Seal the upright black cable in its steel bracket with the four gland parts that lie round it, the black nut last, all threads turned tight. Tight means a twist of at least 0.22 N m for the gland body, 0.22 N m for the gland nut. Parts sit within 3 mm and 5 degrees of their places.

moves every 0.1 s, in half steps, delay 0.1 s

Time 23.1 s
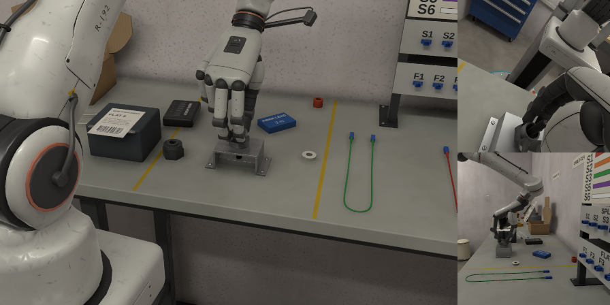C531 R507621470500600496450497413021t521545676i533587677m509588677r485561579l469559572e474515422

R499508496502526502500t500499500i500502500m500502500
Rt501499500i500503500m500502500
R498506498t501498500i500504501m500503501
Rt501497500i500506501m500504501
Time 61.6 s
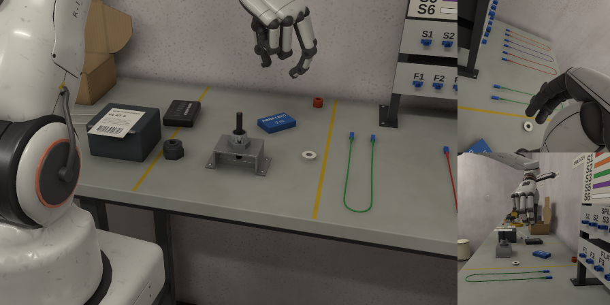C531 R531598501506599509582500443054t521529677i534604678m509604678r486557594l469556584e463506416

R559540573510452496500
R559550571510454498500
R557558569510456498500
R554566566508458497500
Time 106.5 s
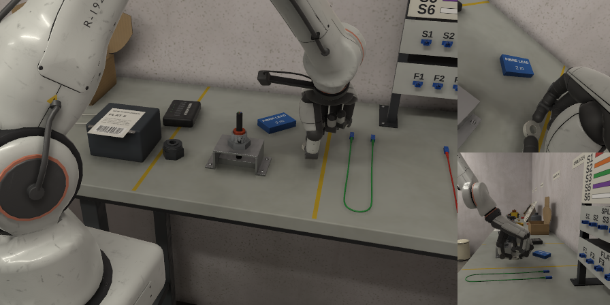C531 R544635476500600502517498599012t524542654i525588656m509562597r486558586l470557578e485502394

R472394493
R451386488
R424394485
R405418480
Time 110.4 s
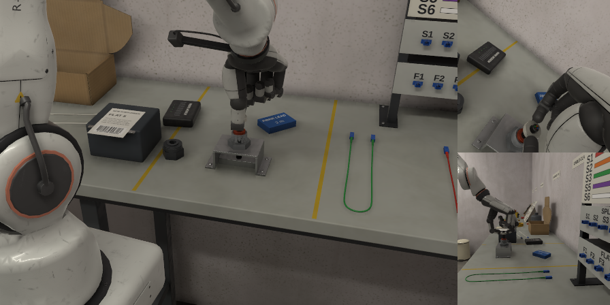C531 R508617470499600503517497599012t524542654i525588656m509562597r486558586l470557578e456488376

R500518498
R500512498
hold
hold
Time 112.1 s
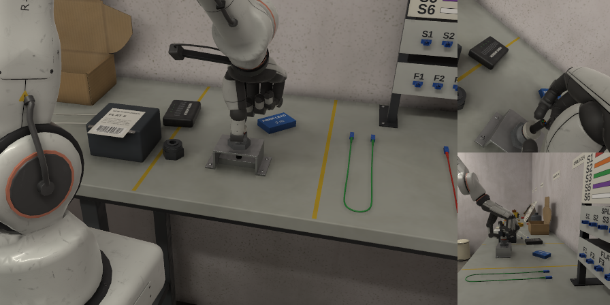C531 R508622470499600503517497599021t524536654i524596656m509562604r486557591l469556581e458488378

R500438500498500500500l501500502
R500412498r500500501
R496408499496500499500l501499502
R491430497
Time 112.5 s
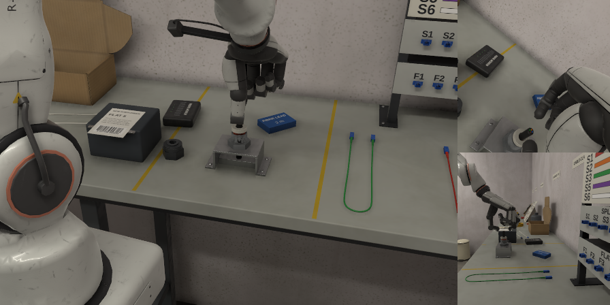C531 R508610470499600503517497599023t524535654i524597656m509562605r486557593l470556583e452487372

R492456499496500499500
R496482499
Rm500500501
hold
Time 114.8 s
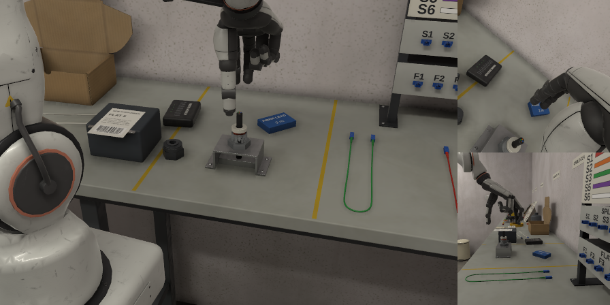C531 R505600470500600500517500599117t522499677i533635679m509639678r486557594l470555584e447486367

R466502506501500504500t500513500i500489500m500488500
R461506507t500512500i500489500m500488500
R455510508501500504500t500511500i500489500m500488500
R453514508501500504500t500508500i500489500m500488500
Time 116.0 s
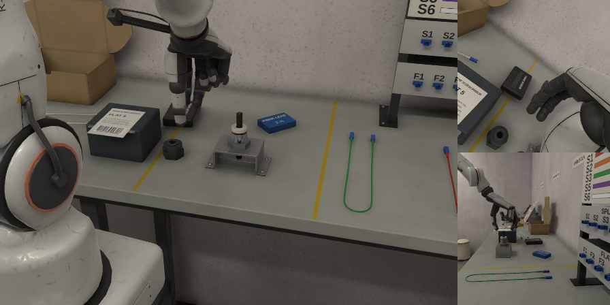C531 R480613475494600501517500599064t521524676i534610678m509609678r486557593l470555584e447486368

R484532503
R488526500
R490520500
R494514501
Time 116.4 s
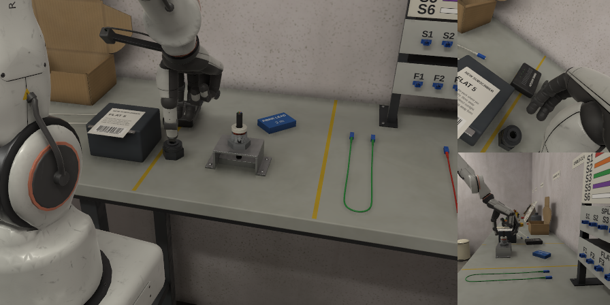C531 R476621476493600501517500599067t521523676i534611678m509611677r486557593l469555584e449487373

R496508501
hold
hold
hold
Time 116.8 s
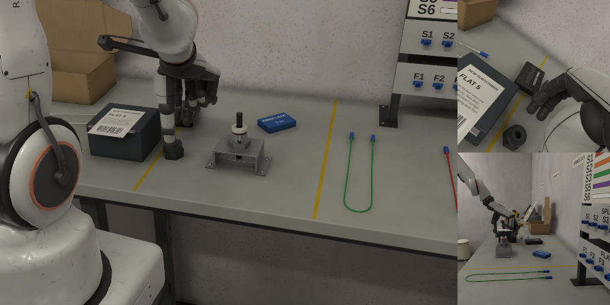C531 R475623476493600501517500599067t521522676i534611678m509611677r486557593l469555584e450487375

R492512503t500505500i500495500m500496500
R487526508
R489538506i500495500m500496500
R496542503502502500500i500499500m500499500
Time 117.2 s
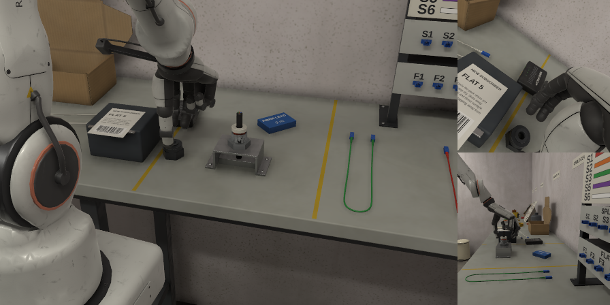C531 R474626477493600501517501599061t521526676i534608678m509608677r486557593l469555584e451487378

R500540498t500509499i500496499m500496499r500500497l501500498
R500532498t500501500i500499500m500499500r499500500l501500500
R502518498t500508499i500495500m500496500r500500498l501501498
R502506498t500496501i500501501m500500501r500500502l500500501
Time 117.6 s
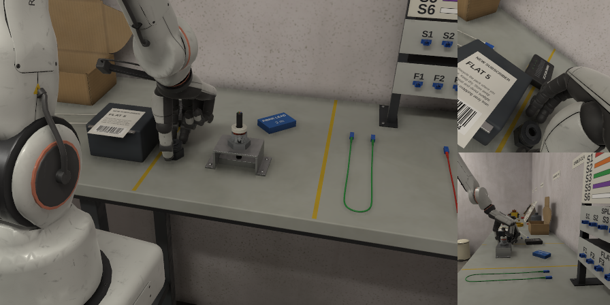C531 R473635478493600501518500598051t522532676i534604677m509605677r486557592l470555583e453489385

Rl500500501
hold
Rt499500500i500499500
Rt500507500i500493500m500494500
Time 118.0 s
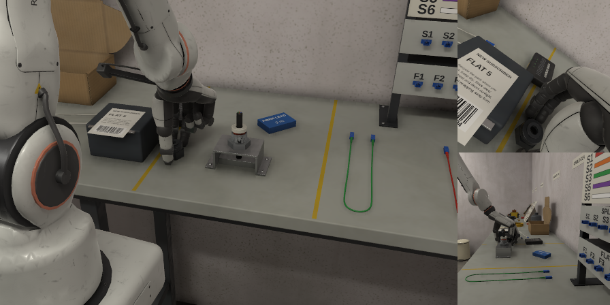C531 R473636478493600501518500598055t521529677i534605678m509604678r486557594l470556584e454489386

Rt500512500i500487500m500488500
Rt500511500m500488500
Rt500504499i500497499m500498499r500500499
Rt501513497i499495498m500497498r500500497l501500497
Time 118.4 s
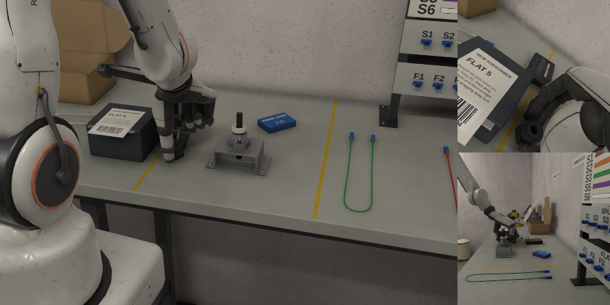C531 R473636478493600501518500598037t521537677i534595679m509595678r486557594l470556584e454489386

Rt502524493i498490497m500492496r500500496
R500486500t503528492i498486497m499488496r500500496l501501496
R500466500t503528492i498484496m499486496r500500496l501501496
R502454498r500500496
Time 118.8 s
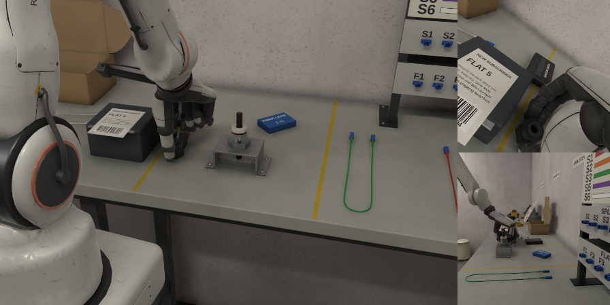C531 R473635478493600501518500598034t521540676i533595678m509596677r486557590l470556581e453489385

R502452498500502500500m500486495r500501496l501501497
R504454497t503527492m500487495r500501496l500501497
R504454497498502500500t503526492i498486496m500488495r500501496l500501497
R506452497498502500500t503525493m499488496r499501496l500501497
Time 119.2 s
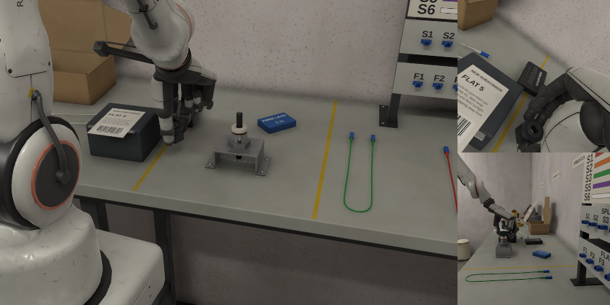C531 R473625478494600502519499598034t521539676i533594678m509595678r486558585l470557577e450487376

R510450496500506500500
R517444493500510500500t503524493i499487496m500489496r499501497l500501498
R521440492498512500500m500489496r500502498l500501498
R523438492498514500500
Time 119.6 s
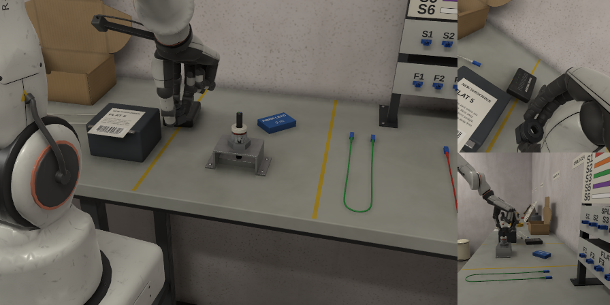C531 R475614477494600502523499597034t521539676i533594678m509595677r486558581l469559574e446486367

R533438490498520500500r500502499
R548436486500530500500
R560442482500538500500
R570452480498544500500
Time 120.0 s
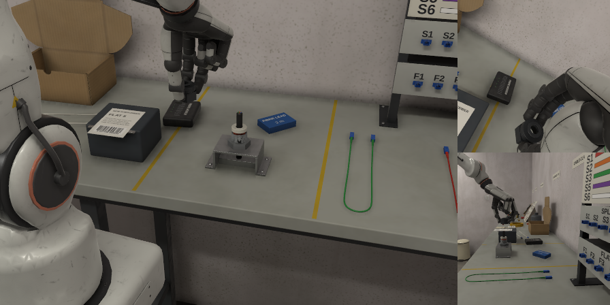C531 R482600475493600503538499593034t521539676i534594678m509595677r486560580l469559572e442486358

R577466479498548498500
R583478477498552498500
R579486478498550498500
R562492481497540496500
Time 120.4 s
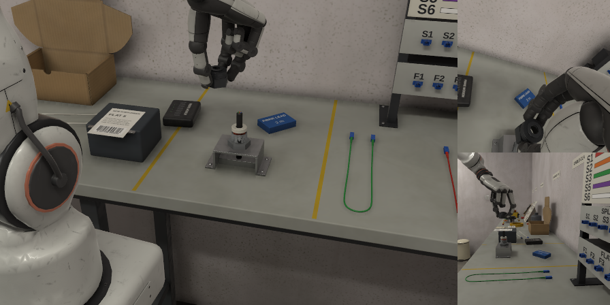C531 R498592471494600506567500574034t521539676i534594678m509595677r486561580l469559572e440486356

R539496489497524496500
R517500495498512498500
hold
R500500498500500498500
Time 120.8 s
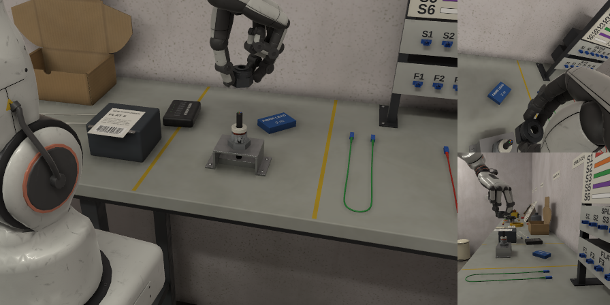C531 R508591468495600506582501558034t521539676i534594678m509595677r486561580l469559572e442486358

hold
hold
R496516503499500496500
R494534503501500494500
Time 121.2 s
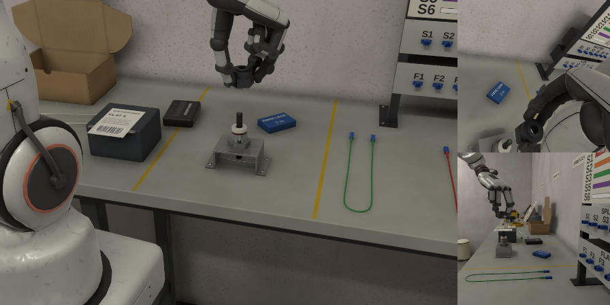C531 R508591468496600506582500558034t521539676i534594678m509595677r486561580l469559572e441486358

R492552503501500492500
R493560505502500489500
R491562506503500491500
R492560503501500494500
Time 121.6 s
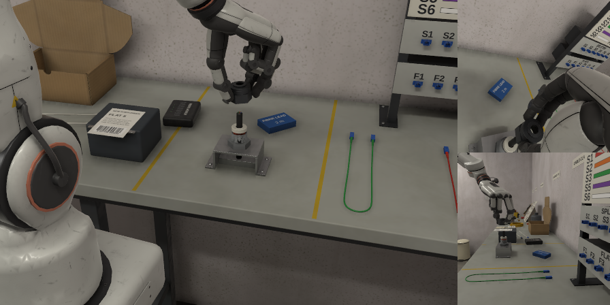C531 R507601469502600506582495558034t521539676i534594678m509595677r486561580l469559572e444486362

R498546500
R502530498
R504518497
R506510499
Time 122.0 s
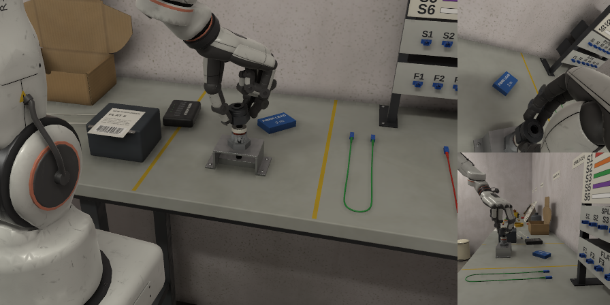C531 R506612469505600506581493558034t521539676i534594678m509595677r486561580l469559572e447486368

R506506499501500504500
R506504499499500508500
R506504499498500511500
R506504499498500513500
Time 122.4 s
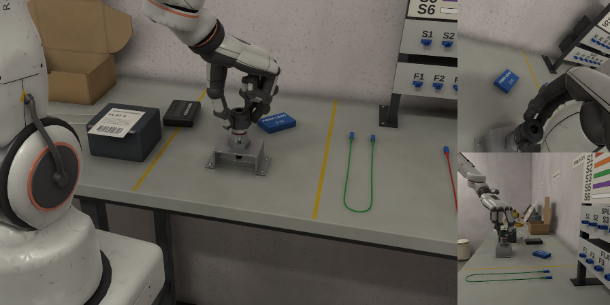C531 R507614469501600506581495558034t521539676i534594678m509595677r486561580l469559572e448486370

R504502497498500514500
R504502499500500510500
R500504498500500502500
R496508499501500494500t503526492
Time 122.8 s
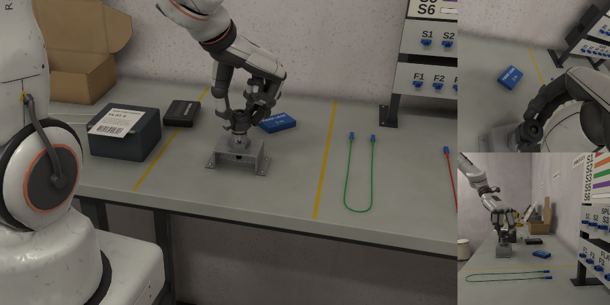C531 R507615470492600505582503558034t522539676i534594678m509594677r486561580l469559572e449486372

R496506499503500491500
hold
hold
R500498500
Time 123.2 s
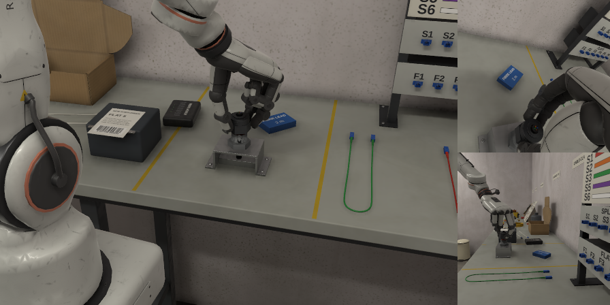C531 R507616469496600506582500558034t522539676i534594678m509595677r486561580l469559572e449486372

R500500500
R500506498
R500512498
R500514498
R500512500
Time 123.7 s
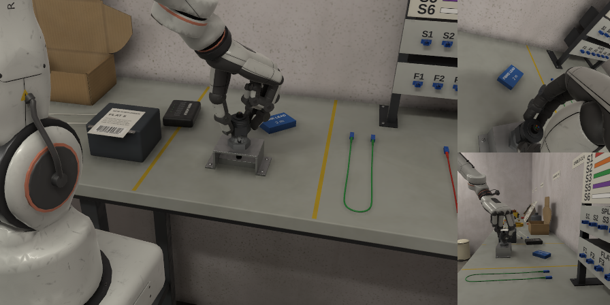C531 R507617470496600506582500558034t522539676i534594678m509595677r486561580l469559572e449487373

R500510498
R500510498
hold
Rt503527492i498486497m500488496
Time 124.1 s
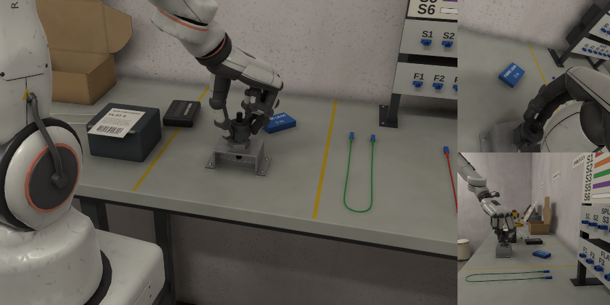C531 R507620469496600506582499558034t522539676i534594678m509595677r486561580l469559572e450487374

Rt503528492
hold
R500504500498502500500t503527492
R500504500498514500500
R500504500500532500500t503526492i498487496m499489496
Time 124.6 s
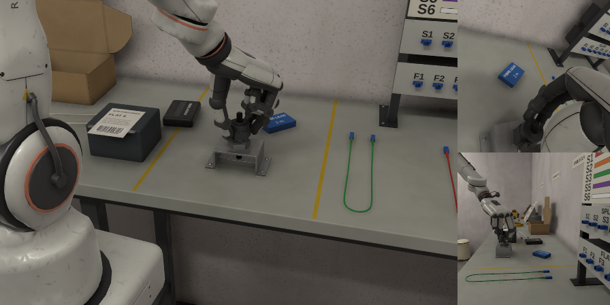C531 R507619469496600506583500556034t521539676i534594678m509595677r486561580l469559572e450487375

R500504500500556500500
R498504502500578500500t504525493
R498504502500590500500
R498504502500594500500t505527492
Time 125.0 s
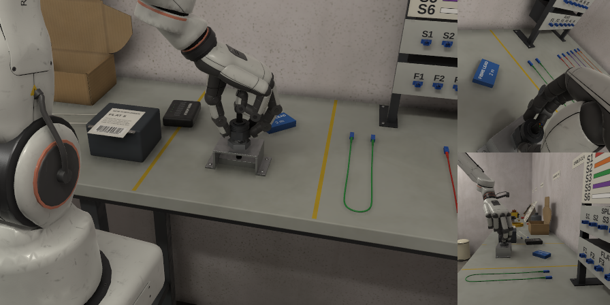C531 R507620470499600508599500513034t520539676i534593678m509594677r486561580l469559572e451488380

R498504502498594500500
R498504502498596500500
R498504502498594502500
R499504504498594502500
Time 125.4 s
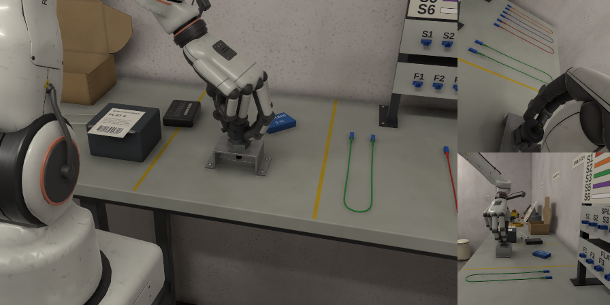C531 R507620470505600507584500445034t520539676i534594678m509595677r486561580l469559572e453493397

R501502504498594502500
R500502502500594502500
R500502502500594502500t505527492i498486496m500487496
R500502502500594502500
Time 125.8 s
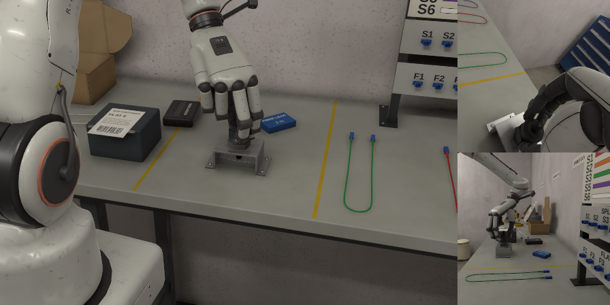C531 R507619470507600502528500404034t520539676i534594678m509595677r486561580l469559572e460503413

R500502502500594502500
R502502502502592502500
R502502502502592502500
R502502502502586502500t504520495i498489498m500490497
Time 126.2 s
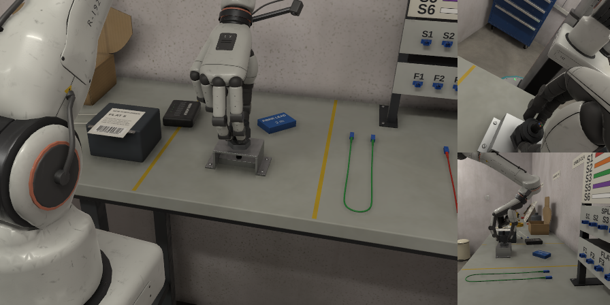C531 R507619470507600496459500409034t521539676i534594678m509595677r486561580l469559572e470512420

R502502500502566502500t501507499i499496499m500497499
R502502500502542502500t500499500i500501500m500501500
R502502500502522502500t500499500
Rt500498500i500502500m500502500
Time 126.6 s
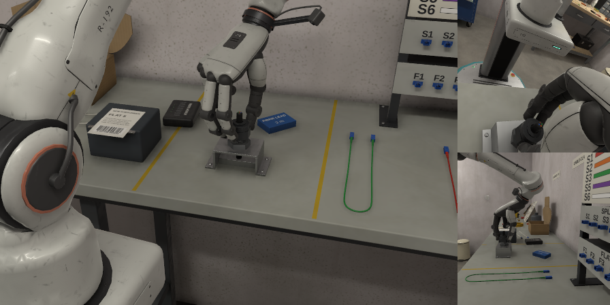C531 R507619470505600493425499434037t521538676i534596678m509597678r486561580l469559572e477514419

R500500498t500498500i500502500m500502500
Rt500495500i500505500m500504500r500499502l500499502
Rt500495500m500504500r500496504
Rm500502500r500498508l501497507
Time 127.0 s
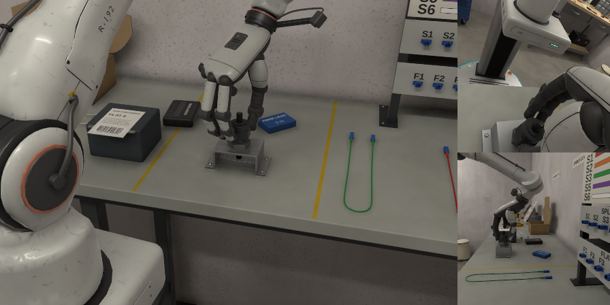C531 R507620470504600494424499435044t521534676i534600678m509600678r486560581l469559573e478514419

Ri499501500r500499506l501498504
Rt501497500i499502500m500502500r500500504l501498507
Rr500500503l501499506
Ri500502500r500500503
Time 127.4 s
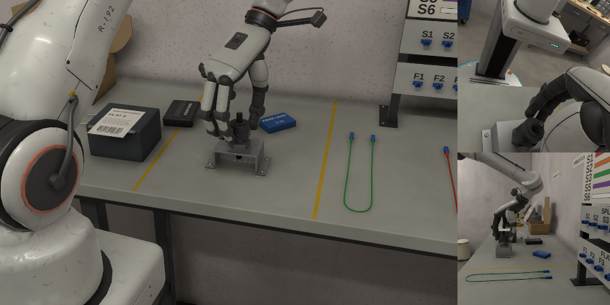C531 R507620470504600494424499435050t521531676i533602678m509603678r486557588l469556580e478514419

Rr500500503
R500498498502492500500r500500503l500500501
R498494498502476500500r500500503l500500501
R498494498500452500500
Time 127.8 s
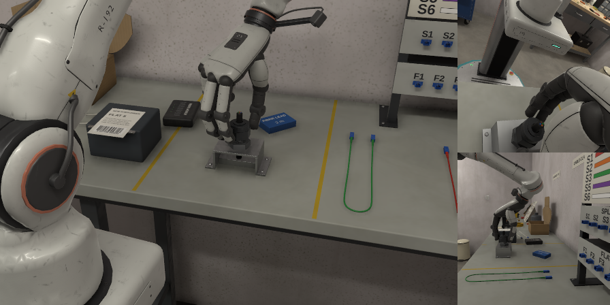C531 R507620470504600495427500432052t521530676i533604678m509604678r486557592l470555584e478514419

R497496496500426500500
R499498496500410502500
R500496498500402502500
R500498498498402500500
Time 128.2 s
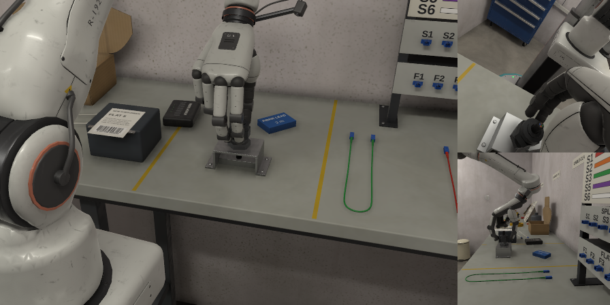C531 R507619470504600499475501403053t521530676i534604678m509604678r486557593l470555585e471511419

R500498498498402500500
R500498498498402500500
R500498498498400500500
R500498498498402500500
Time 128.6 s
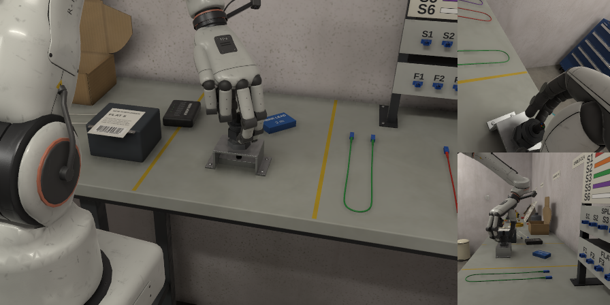C531 R507619470502600502547500412053t521530676i534604678m509604678r486558593l470555585e460503413

R502498498500400500500
R501496496500400498500
R499496496500400498500
R500498498498402500500
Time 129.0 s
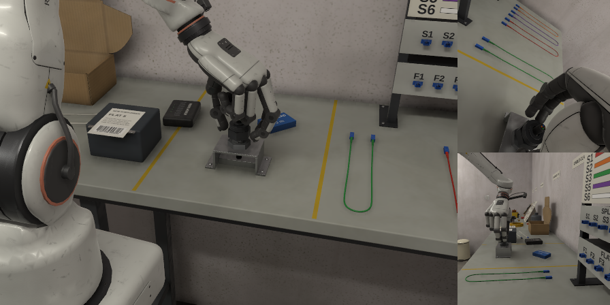C531 R507619470500600502595500468053t521530676i534604678m509604678r486558593l470555585e454494398

R500498498498402500500
R499498496500404498500i500499500
R499498494502406498500t500505499i500496499m500497499r500500499l501500499
R499496496502418500500t500501500i500497500m500498500r500500501l501500500
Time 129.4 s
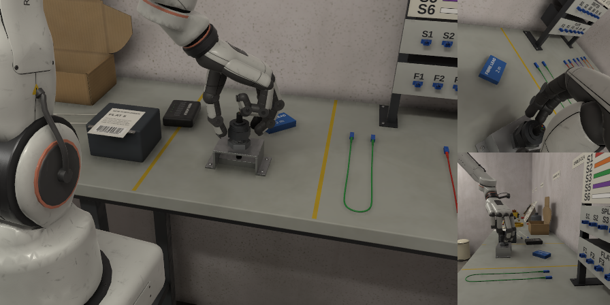C531 R507620470500600499592500539052t521530676i534603678m509604678r486558593l470555585e451488382

R499496496502440500500t500506500i500495500m500493500
R502496498502466500500t500509501i500491501m500489501r500500501
Ri500495500m500495500
Rt500503500i500494500m499500500
